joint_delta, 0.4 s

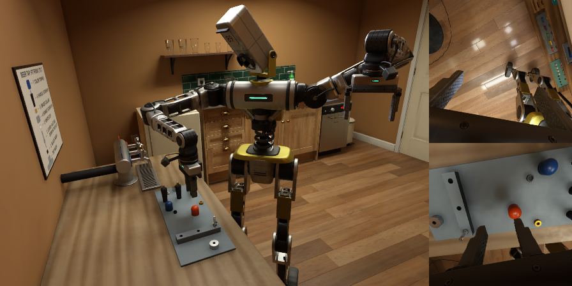R joints 78 47 -91 106 -101 83 -77, 424 -191 136, -1 0 -100, -70 -72 0, 42. L joints 1 118 20 108 124 -98 26, 330 374 423, 0 0 -100, 0 -100 0, 110. Torso joints 478. Base. Camera 1220 206 641, -88 -33 -34, -33 94 -5

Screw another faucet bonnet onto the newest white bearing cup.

R476269492213489469389500 B500500500
